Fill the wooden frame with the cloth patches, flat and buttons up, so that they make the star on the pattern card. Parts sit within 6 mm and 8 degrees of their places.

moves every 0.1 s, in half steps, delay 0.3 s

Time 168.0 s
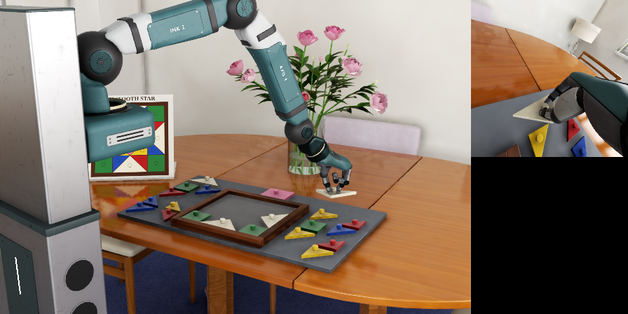C516 R562628628499596527599496516002t516534624i516560625m507543569e498503587

R370492510481458493500m500500497
R372494509481458493500m500500498
R372496509481456493500
R370498510481454493500
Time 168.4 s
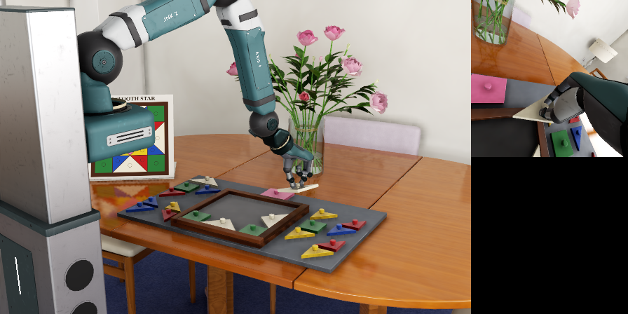C516 R536625629500599513590495543002t516534624i516560625m507544566e490492592

R368504510483452490500
R368508508483450490500
R376516507485452490500
R390528507487456492500
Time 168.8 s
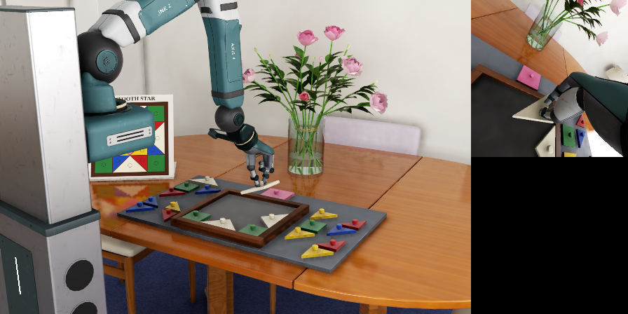C516 R514624629504600502575496566002t516534624i516559625m507544565e484487596

R416540505489466493500
R450548505494480497500
R479544507497484494500i501495498
R495532509494476487500t500504499i500496499
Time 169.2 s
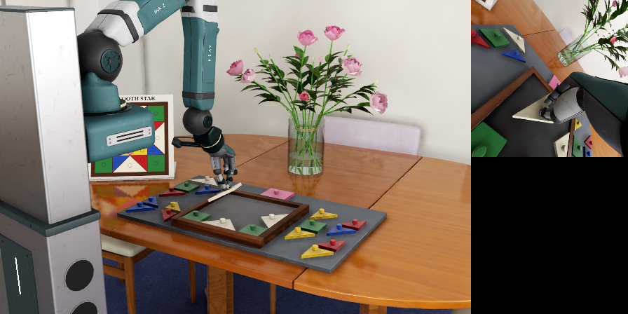C516 R489629630513599493547500588002t516534624i516559625m507544565e474489608

R500522512491468479500m500500501
R500518512491466477500m500500502
R497518510493468477500t501504499
R497518510495472478500
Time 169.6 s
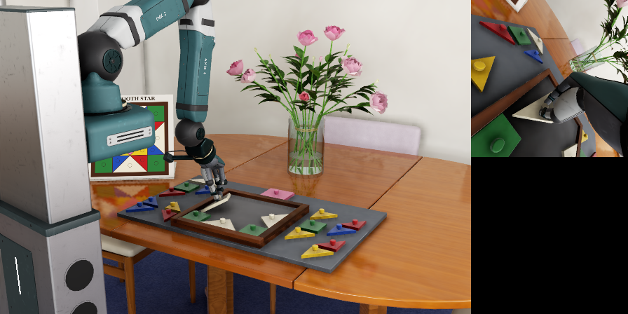C516 R488635631523597491532501595003t515534624i516560626m507544565e474497612

R497518508497474480500
R497516506498478482500
R497512505498486488500
R498508502499494494500
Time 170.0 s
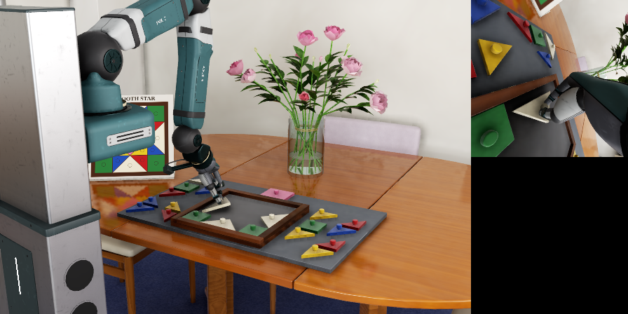C516 R488639633540592494511502599003t516534624i515560626m507544567e473502615

hold
hold
hold
R500504500500500500500
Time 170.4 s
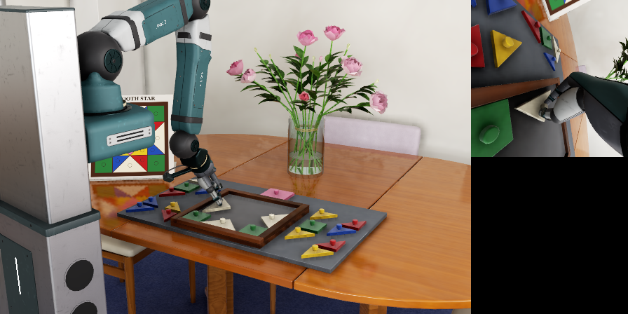C516 R488640634545589496505502600003t516534624i516560626m507544567e473504616

hold
hold
hold
R498500500501506506500
R496498501502510512500
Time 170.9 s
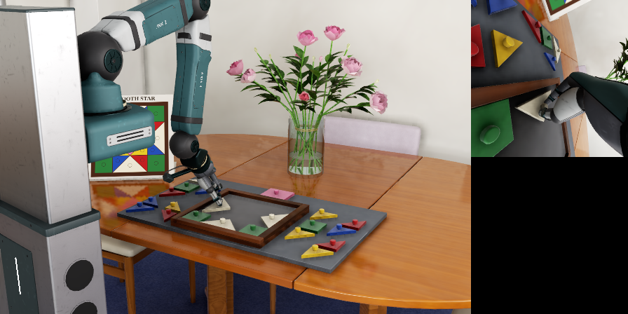C516 R488640634545589496505502600003t516534624i516560626m507544567e473504617

R488500500502508512500
R480502499501504508500
R478504499501502506500
R484502498501500504500t500503499i500497499m500500501
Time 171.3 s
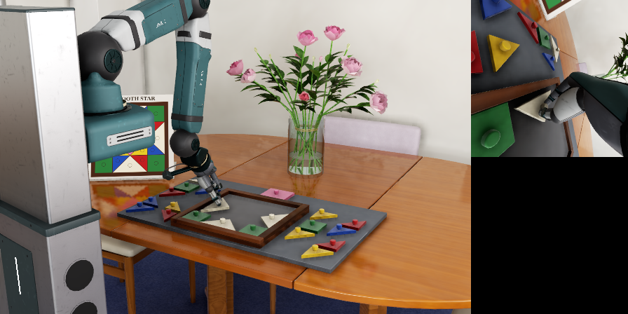C516 R486640634540592494510502600003t516534624i516560626m507544567e472503616

R492504499t500501500i500499500
R496504501t500499500i500501500m500500499
Rt500497500i500503500m500500499
Rt500495500i499505500
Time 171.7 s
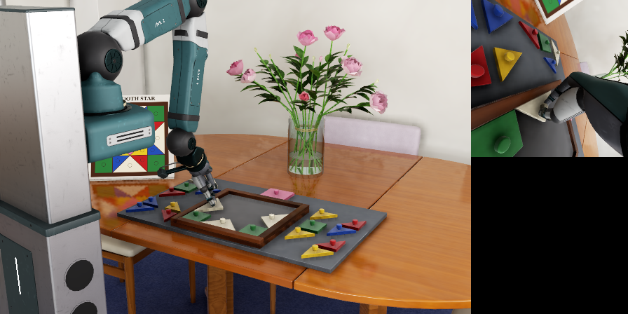C516 R483640634537593495510502599003t516534624i516560626m507544568e471503617

R500504500
hold
R500500502i500502500
R497480508500502502500i500503500
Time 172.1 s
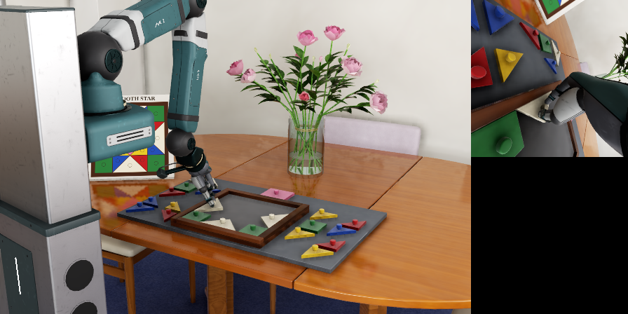C516 R483640634537593495510502599010t515529625i515564626m507544567e470503618

R493458521503504506500i500502500m500500502
R477456556506508515500i500501500m500499503
R462470592510514527500i500499500m499499505
R451484616511518533500m499500505
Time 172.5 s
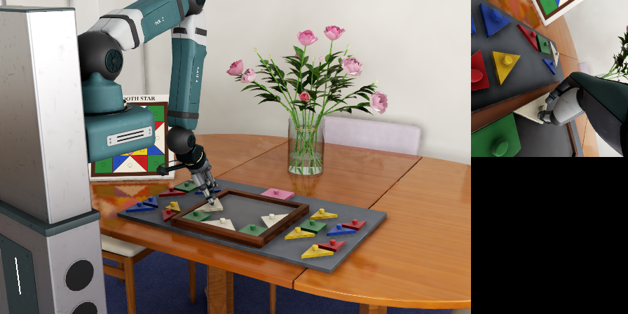C516 R482636636535594495511501599012t515528625i515566626m507544567e468498617

R448494622509520533500m500499503
R448498622509522533500m500500502
R448504620509524533500m500500502
R452512607506524529500
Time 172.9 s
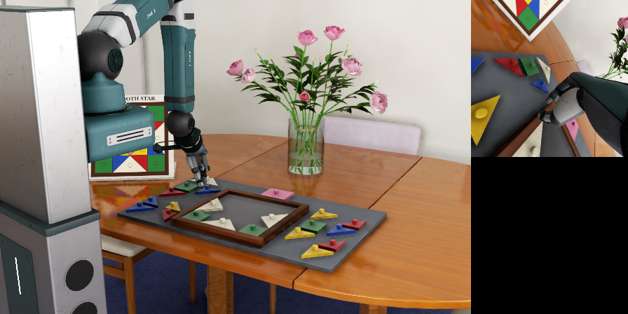C516 R473631657515599499523498597011t515528625i515566626m506543573e458493619

R461520586505520524500
R475524554504512516500
R487528524
R495520507502502502500
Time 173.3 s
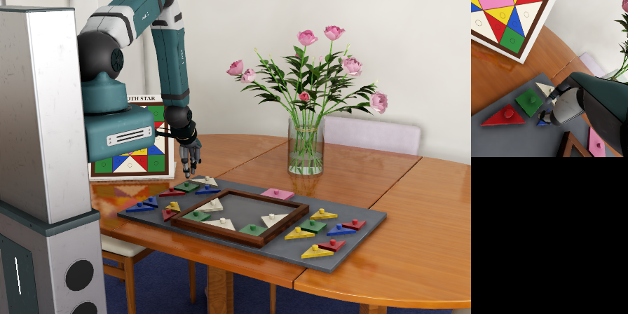C516 R463633679494600502539501592011t515528625i515565626m506543574e451498625

hold
hold
R500502500
R500504500
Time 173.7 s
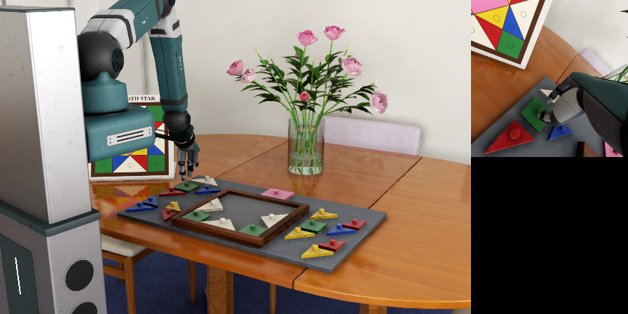C516 R461637683490599503541501591011t515528625i515565626m506543574e450502627

R500516500
R500528500
R500532500
R500528498t500506500i501494500
R500518500
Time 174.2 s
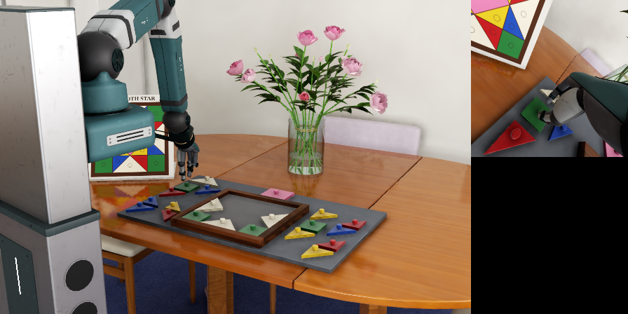C516 R461638683491599504541501591011t515528625i515565626m506543574e450504627

Rt500506500i501494500
R502504500t500505500i500494500
Rt500502499i500497499
Rt500506498i500494498m500500498
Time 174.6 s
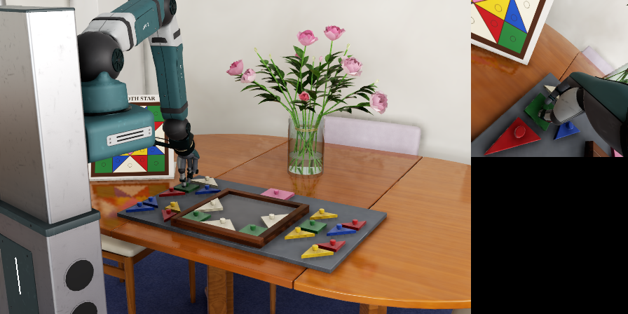C516 R461643683491599504541501591004t515533625i516561626m506543574e450508628

Rt500507497i501494497m500500497
R500498500t500509498i501493498m500500497
R502476498i501493498m500500497
R507452493t501508498m500500497
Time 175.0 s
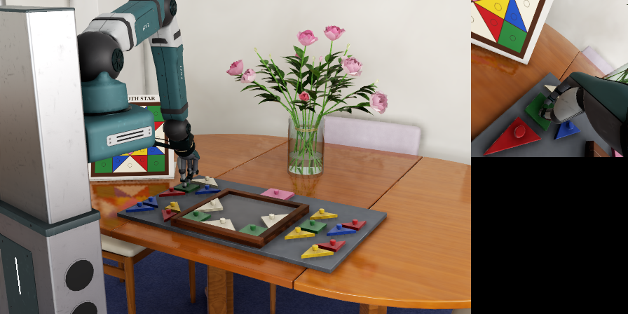C516 R461643683491599504541501591002t515534624i516559626m506543573e450508628

R532440471497500494500t501507498i501492498m500500497
R559440446494498489500
R581456426494498485500m500500497
R592476417494500483500
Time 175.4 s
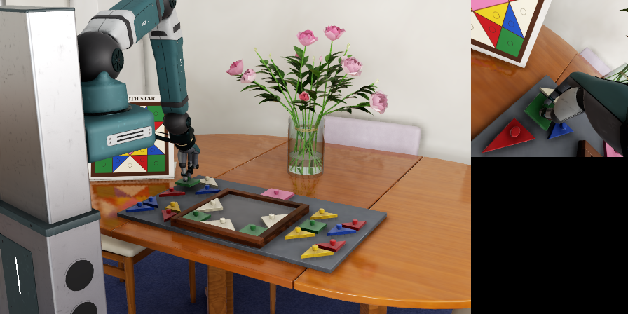C516 R464635680492600503541500591002t515534625i516559626m506544569e451500625

R599492412491500481500
R599502412489500481500m500501498
R592520419490502483500
R579536431492502487500
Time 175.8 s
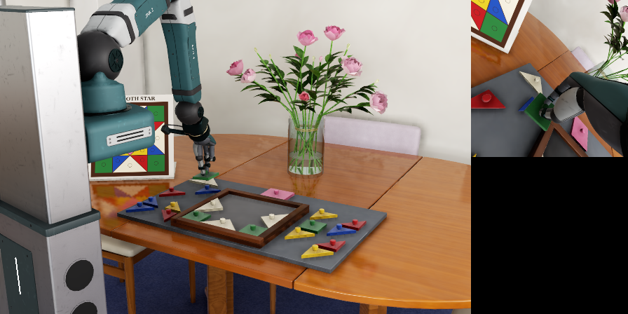C516 R482628664504600499540499591002t515534625i516559626m507544567e461491617

R550550455495502491500
R525552478
R513540492497498496500
R509522495
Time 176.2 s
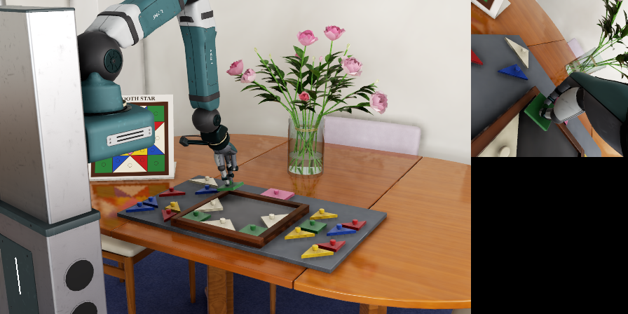C516 R497634650513599493541501591003t515534625i516559626m507545565e472496613

R508512497
R506510497500500498500
hold
R502506498
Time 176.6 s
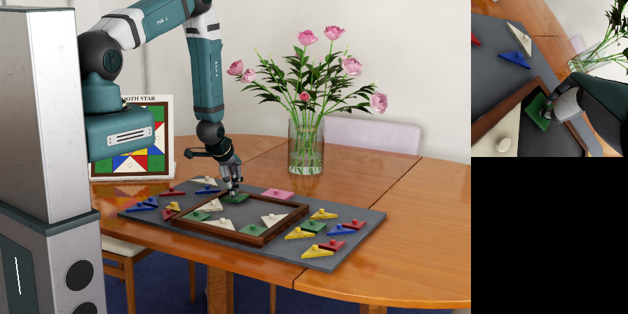C516 R499639649515599492541501591003t515534625i516559626m507545565e475501614

hold
hold
hold
R498502502500502502500
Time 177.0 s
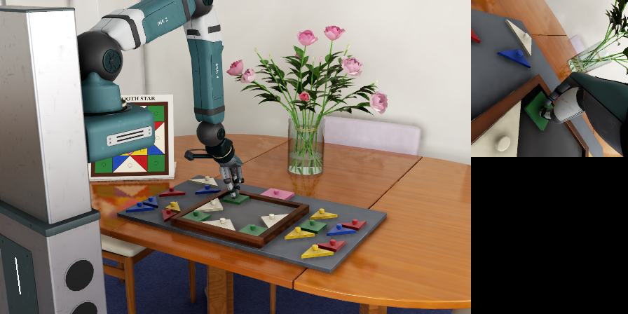C516 R499640649516599493540501592003t515534625i516559626m507545565e475501614

R497500506501504504500
R491500511
R488502514503502504500
R488502514
R491504511500500502500t500506498i501495498
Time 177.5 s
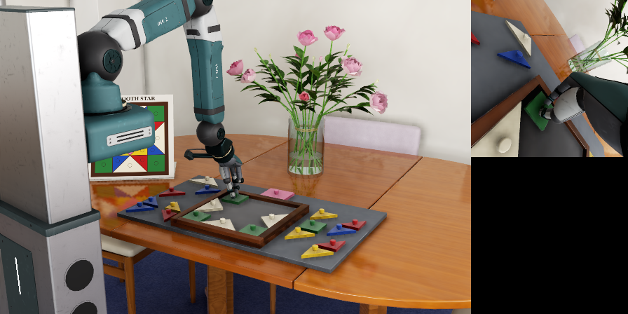C516 R499640649514599493542501591003t515534625i516559626m507545565e474501614

R495504507t500502500i500498500
R499506504t500499500i500501500
Rt500497500i499503500
R500504500500500500500t500495500i499505500
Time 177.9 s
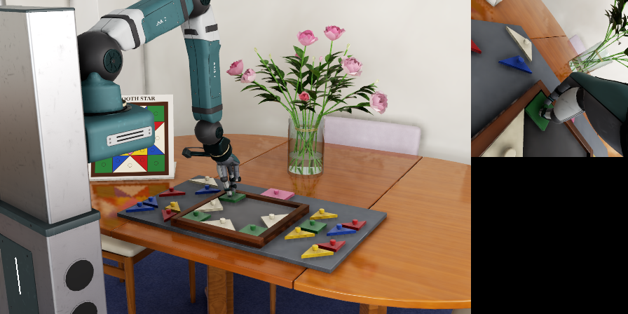C516 R496640652512599494542501591003t515533625i516559626m507545565e473501615

Rt500495500i499508500m500499503
Rt500497500i499508500m500499505
Rt500500499i499507499m500501504
R500496500m500501504
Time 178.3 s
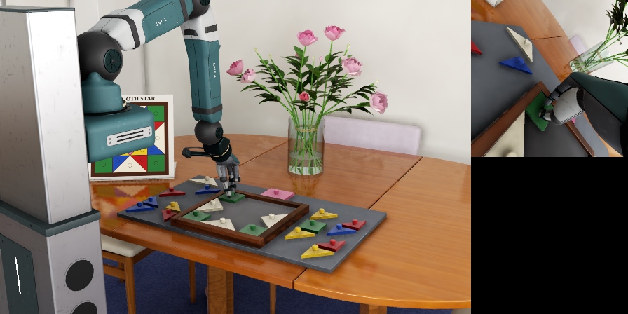C516 R496640652512599494542501591008t515529625i515561626m507545565e473502615

R500472498500504502500i500502500m500500502
R497450492501514510500i500498500m500500502
R493442481502538528500m500500502
R489448467502562544500i500497500
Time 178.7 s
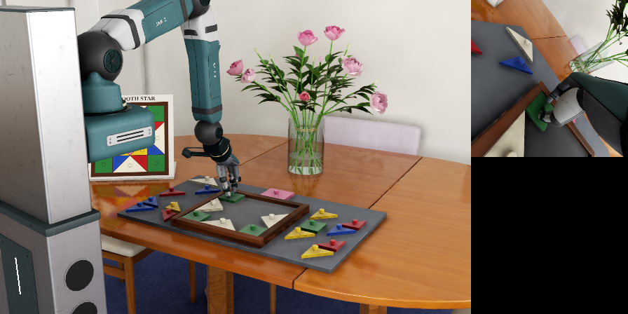C516 R496639652512599494542501591013t515528624i515568625m507545571e472499615

R488464459501578552500
R486478455501586552500m499499501
R484488454499588549500
R481492452496590545500m500499501
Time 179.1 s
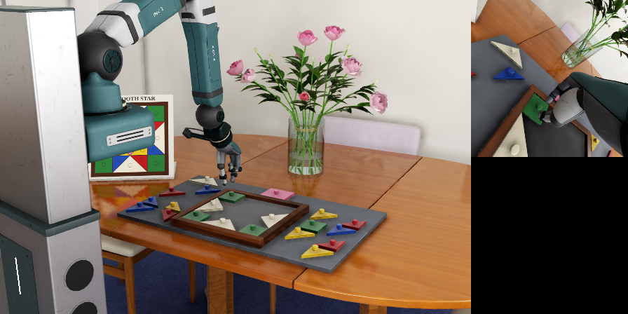C516 R493628647487599496567512573012t515529624i515566625m507544573e471487608

R481494452492592543500m500500501
R481496452489592540500
R477498451487592536500
R475500451484594530500
